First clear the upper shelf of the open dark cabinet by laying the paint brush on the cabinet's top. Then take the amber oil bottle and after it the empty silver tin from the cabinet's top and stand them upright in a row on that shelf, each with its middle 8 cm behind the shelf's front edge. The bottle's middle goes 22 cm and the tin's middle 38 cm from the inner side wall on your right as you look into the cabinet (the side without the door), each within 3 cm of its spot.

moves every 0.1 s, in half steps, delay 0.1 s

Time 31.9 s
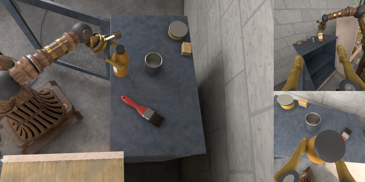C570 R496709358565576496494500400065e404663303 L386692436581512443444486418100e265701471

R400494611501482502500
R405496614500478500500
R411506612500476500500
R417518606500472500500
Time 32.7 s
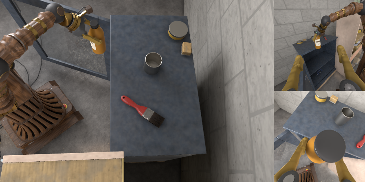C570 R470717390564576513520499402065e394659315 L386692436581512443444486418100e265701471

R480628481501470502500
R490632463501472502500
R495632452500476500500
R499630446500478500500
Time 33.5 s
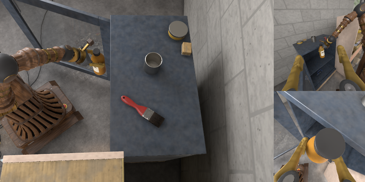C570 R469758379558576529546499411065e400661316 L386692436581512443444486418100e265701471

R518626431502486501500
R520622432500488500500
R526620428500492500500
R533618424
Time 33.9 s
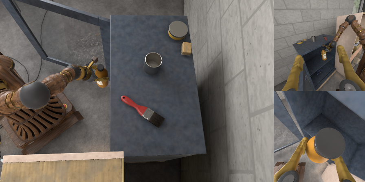C570 R472779368554577534553500415065e423677300 L386692436581512443444486418100e265701471

R539614423
R543612422e561624452
R552608419499506498500e551628451
R558604417500512500500e539626454
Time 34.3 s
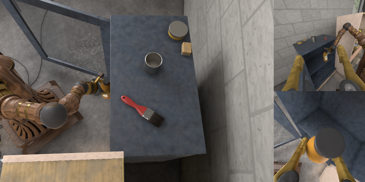C570 R479799357554577535554500416065e434696288 L386692436581512443444486418100e265701471

R570596416500520500500e530608475
R578586416500526500500e526588497
R589574417499534498500
R598566419499540498500
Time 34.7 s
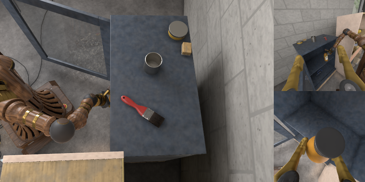C570 R491815344557577529544500410065e438715278 L386692436581512443444486418100e265701470

R600564420499544498500
R599564424500546500500
R591566433500542500500
R580568444502538499500
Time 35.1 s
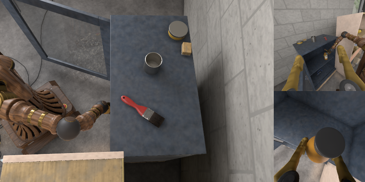C570 R507827330563577513521500402065e442724282 L386692436581512443444486418100e265701470

R559566459502530499500
R540562472502522499500
R523550485
R510538493500508500500
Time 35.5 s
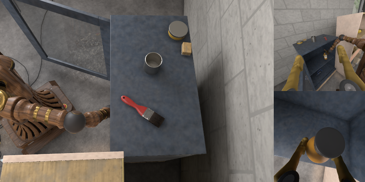C570 R518839323564577503505500400065e445733291 L386692436581512443444486418100e265701470

R500522500
hold
R494500500500500500500
hold
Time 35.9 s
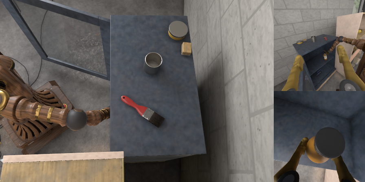C570 R519843323564577501503500400065e446738294 L386692436581512443444486418100e265701470

hold
hold
R495500495
R495502495
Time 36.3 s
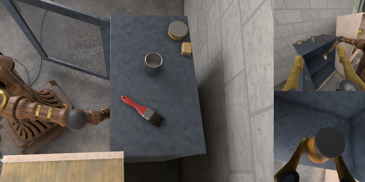C570 R519843323564577502503500400065e446738294 L386692436581512443444486418100e265701470

R495506497
R495508495
R495510495
R495510495
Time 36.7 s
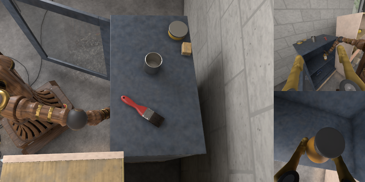C570 R519845323564577502503500400065e446739295 L386692436581512443444486418100e265701470

R495510495
R493512496
R495496497 L497500497
R495496497
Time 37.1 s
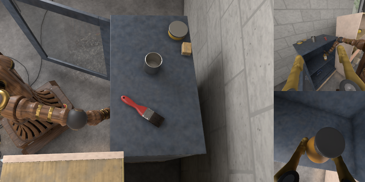C570 R519846323565576502503500400065e446740295 L386692436581512443444486418100e265701470

hold
L495498497
hold
hold
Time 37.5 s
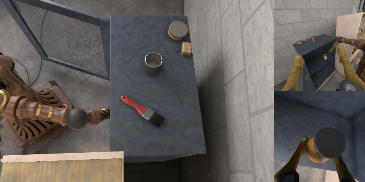C570 R519846323564577502503500400065e446740296 L386693436581512443444486418100e265701471

R492496494
R492500494500500500535
hold
hold
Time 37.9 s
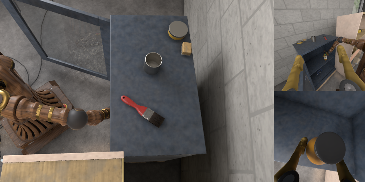C570 R519845323564576502503500400077e446740295 L386692436581512443444486418100e265701471

hold
R493498496
R480488495
R461476494
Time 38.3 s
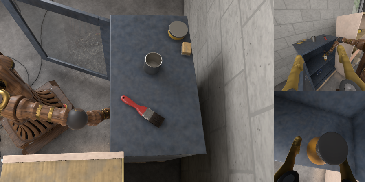C570 R519846323564577502503500400100e446740295 L386693436581512443444486418100e265701471

R431460492
R409448494
R396438498
R392432507500502500500
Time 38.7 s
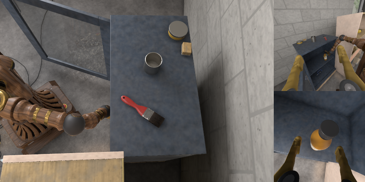C570 R509839323564576502503500400100e445734288 L386693436581512443444486418100e265701471

R397422525e490458478
R405412545499504498500e496458499
R417402560499506498500e502452522
R425394565e505448534
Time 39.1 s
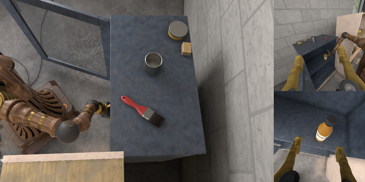C570 R493827328565576502502501400100e441727279 L386692436581512443444486418100e265701471

R433386564e504440538
R436382561498502501500e502436545
R439378558498502501500e500432546
R443376557e496430547
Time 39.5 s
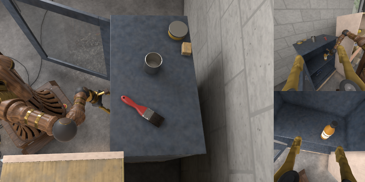C570 R482809339565576500500501400100e440718280 L386693436581512443444486418100e265701471

R449372554e492426546
R454368550e488424545
R462364548e484426540
R469362544
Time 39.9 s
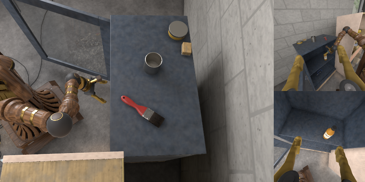C570 R474789348565576500499500400100e437707282 L386692436581512443444486418100e265701471

R478360541499498502500
R487356537499496502500e472434526
R498354532e472442520
R508356527501496502500e474450520
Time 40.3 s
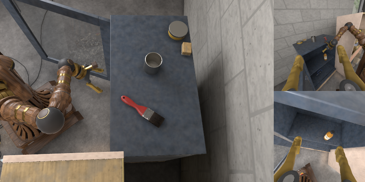C570 R471766356564577500501500400100e432695283 L386693436581512443444486418100e265701471

R525360524501496502500e480456524
R541364522501494502500e486464531
R561372518501494502500e494472539
R577380516501494502500e503478549
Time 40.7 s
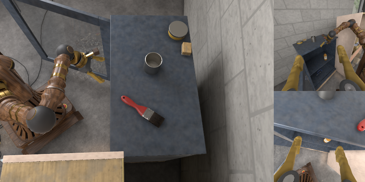C570 R476744360563577502504500400100e427688282 L386692436581512443444486418100e265701471

R593390512501496502500e510484559
R603398511501496502500e518490572
R610408507499494502500
R612414506501494502500
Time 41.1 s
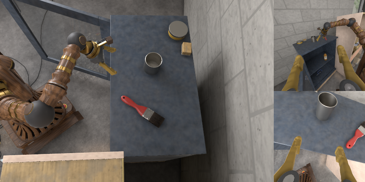C570 R491726363561579504506500400100e426685286 L386693436581512443444486418100e265701471

R609426503501494502500
R601438503
R584452502500496500500
R566464498
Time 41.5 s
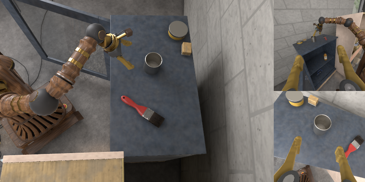C570 R509714364559580506509500400100e428684297 L386693436581512443444486418100e265701471

R545476498
R530484496
hold
R505496496500500500500
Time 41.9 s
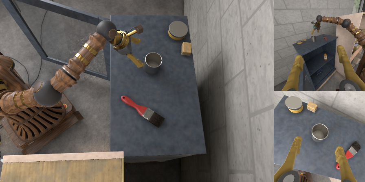C570 R517710364559580506510500401100e430685305 L386692436581512443444486418100e265701471

hold
hold
hold
hold
